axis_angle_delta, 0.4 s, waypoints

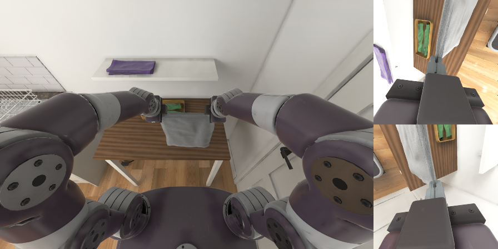R 423 -106 406, 57 7 -82, 82 0 57, 5. L 425 115 404, 55 -7 -83, -83 1 -55, 5. Base. Head 0 52. Camera 16 0 850, 61 0 -79, 0 -100 0

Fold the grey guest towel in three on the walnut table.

right position: -2.0 0.0 -2.0; rotation: 0.01 0.99 0.10 3.3; gripper: 0.3
left position: -2.5 0.0 -2.0; rotation: 0.05 0.99 0.10 3.2; gripper: 0.4
base: 0.0 0.0 0.0
